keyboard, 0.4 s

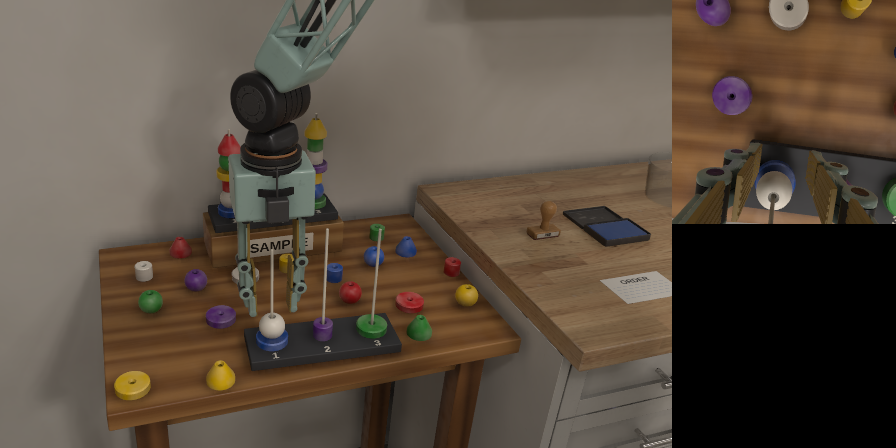R -76 637 920, 1 100 0, 97 -1 25, 52. Base. Camera 720, 2 47 88, 100 -5 0

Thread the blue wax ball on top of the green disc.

> d34 r20 w79
